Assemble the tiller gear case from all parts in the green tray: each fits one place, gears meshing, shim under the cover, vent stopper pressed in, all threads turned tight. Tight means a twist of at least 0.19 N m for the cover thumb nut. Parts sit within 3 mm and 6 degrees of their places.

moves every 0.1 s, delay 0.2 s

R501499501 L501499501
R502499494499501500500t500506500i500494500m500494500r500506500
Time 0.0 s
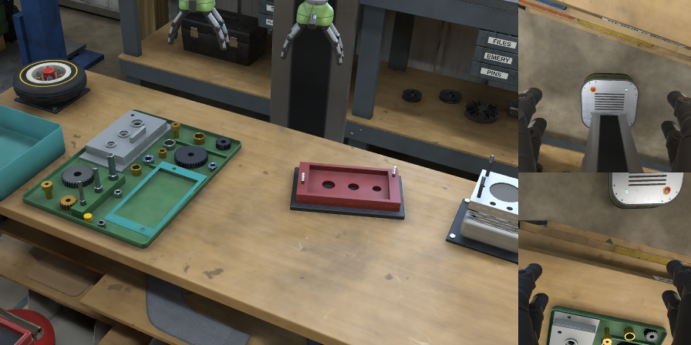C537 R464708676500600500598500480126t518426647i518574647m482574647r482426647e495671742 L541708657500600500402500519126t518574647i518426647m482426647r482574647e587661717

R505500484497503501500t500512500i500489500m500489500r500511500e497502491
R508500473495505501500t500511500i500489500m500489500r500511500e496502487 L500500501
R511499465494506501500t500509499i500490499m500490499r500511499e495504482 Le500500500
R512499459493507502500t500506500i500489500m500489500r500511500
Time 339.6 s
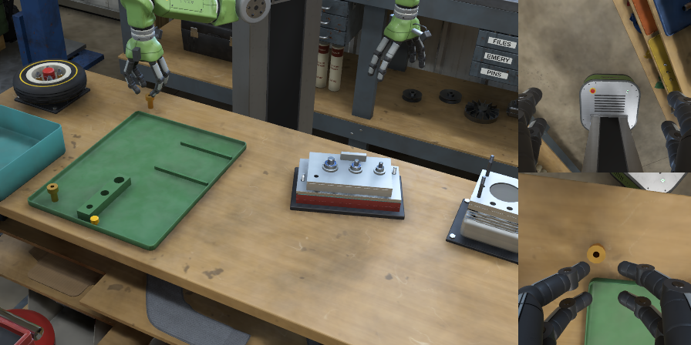C537 R431730648500600500595500468029t519477647i518522647m482523647r482478647e498682683 L598716656500600500416500446126t518574647i518426647m482426647r482574647e590670731

hold
hold
R501500501
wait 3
R498506503
R496513506
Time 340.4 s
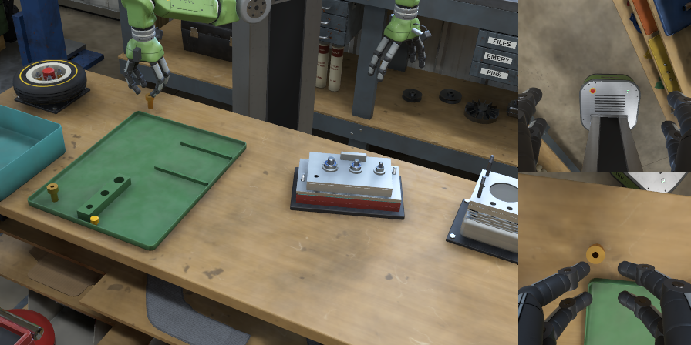C537 R431730648500600500595500468029t519477647i518522647m482523647r482478647e498682683 L598716656500600500416500446126t518574647i518426647m482426647r482574647e590670731

R495516507
R496515506
R497513503
R499511502
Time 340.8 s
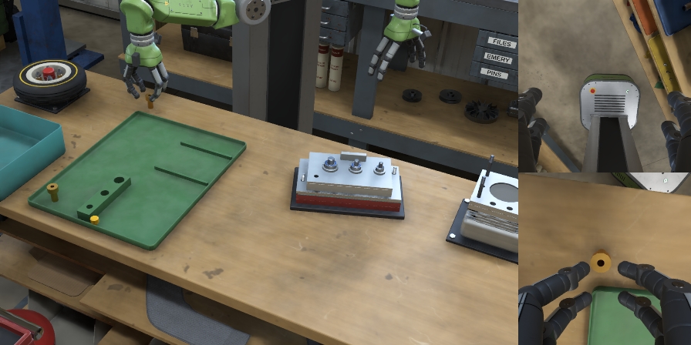C537 R430735650500600500595500468029t519477647i518522647m482523647r482478647e498683683 L598716656500600500416500446126t518574647i518426647m482426647r482574647e590670731

R500508501
R500505501
hold
R501500501
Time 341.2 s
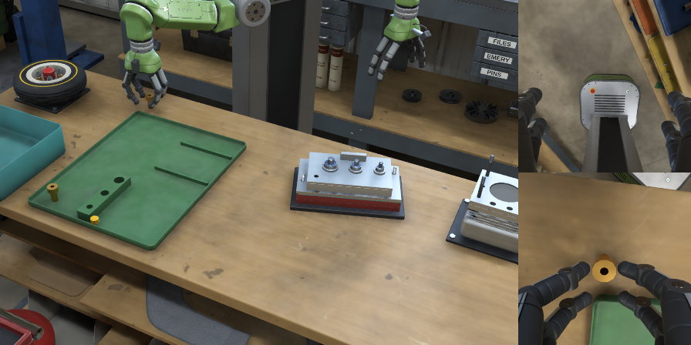C537 R429740650500600500595500468029t519477647i518522647m482523647r482478647e498685684 L598716656500600500416500446126t518574647i518426647m482426647r482574647e590670731

Re500490500
Rt500506500i500494500m500494500r500505500e500490500 Le500501500
hold
Rt500506500r500505500
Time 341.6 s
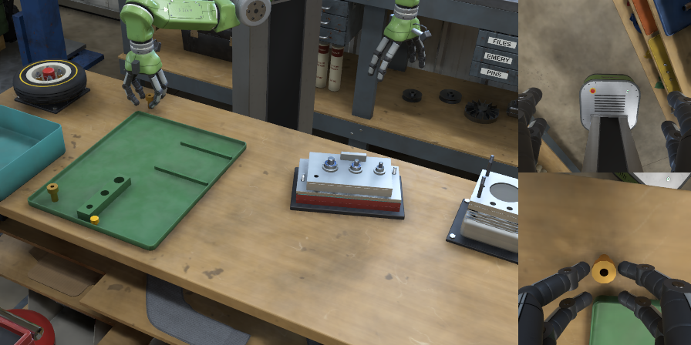C537 R429740650500600500595500468028t519478647i518522647m482522647r482478647e498684684 L598716656500600500416500446126t518574647i518426647m482426647r482574647e590670731

Rt500501500i500499500m500494500r500505500
Rm500494500r500505500
Ri500499499m500494500r500505500
Rm500494500r500506500
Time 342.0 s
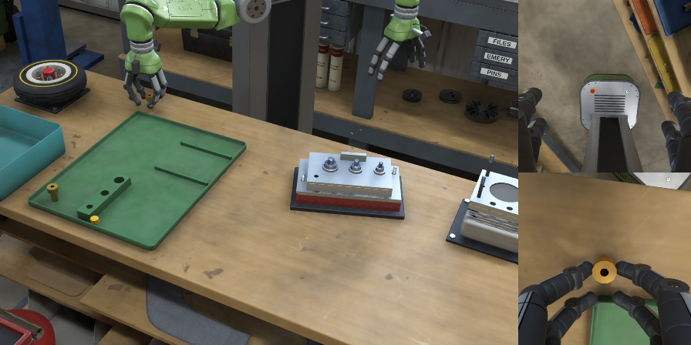C537 R429740650500600500595500468022t519481648i518519647m482515647r482484647e498683684 L598716656500600500416500446126t518574647i518426647m482426647r482574647e590670731

Rm500494500r500506500
Rm500494500r500506500
Rm500495500r500506500
Rt499505498i500495498m500496498r500504498
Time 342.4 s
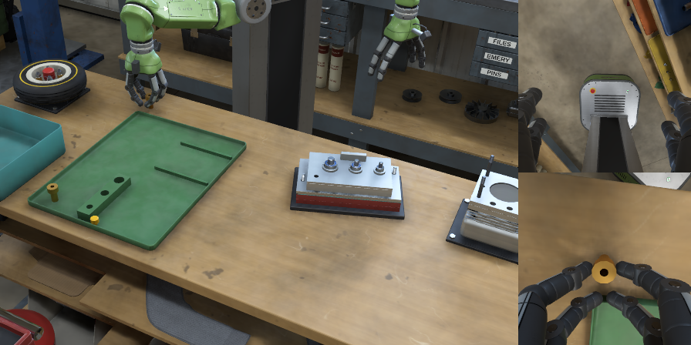C537 R429740650500600500595500468022t519481647i518519647m482508647r482491647e498683684 L598716656500600500416500446126t518574647i518426647m482426647r482574647e590670731

Rt499510496i500488496m500490494r500510494
Rt500514495i500481493m500483491r500516491
Rt500514495i500480493m500483491
Rr500516492
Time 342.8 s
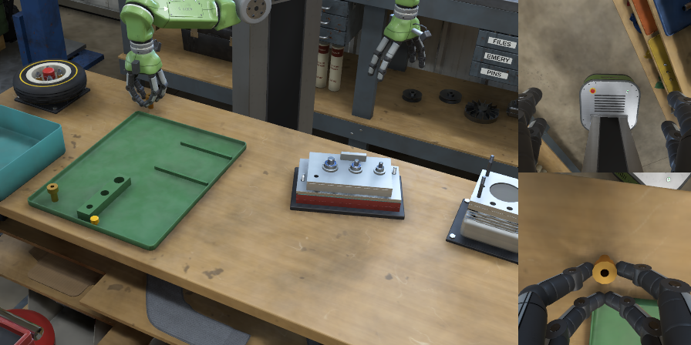C537 R429740650500600500595500468020t518483647i518518646m482505646r482494646e498683684 L598716656500600500416500446126t518574647i518426647m482426647r482574647e590670731

hold
Ri500481492
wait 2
R500497501
R500495501
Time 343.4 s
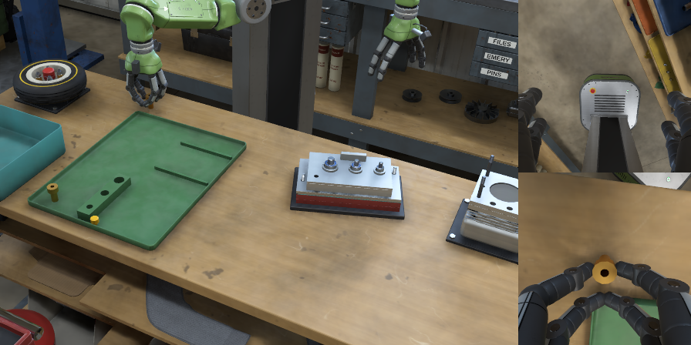C537 R429740650500600500595500468019t518483647i518518646m482505646r482494646e498683684 L598716656500600500416500446126t518574647i518426647m482426647r482574647e590670731

R500493501
R501491501
R501488501
R500486500
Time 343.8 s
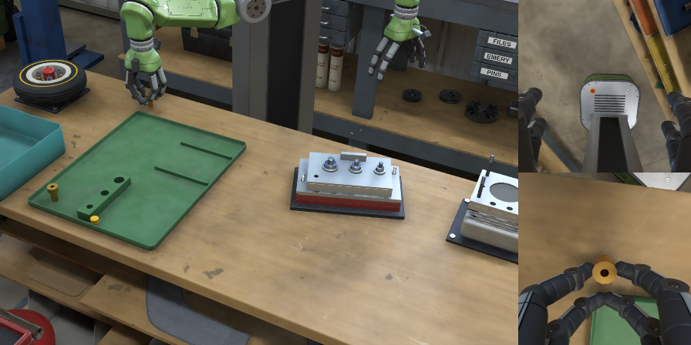C537 R429738650500600500595500468019t518483647i518518646m482505646r482494646e498682684 L598716656500600500416500446126t518574647i518426647m482426647r482574647e590670731

R500483498
R501480495
R502478490
R504477483500500499500
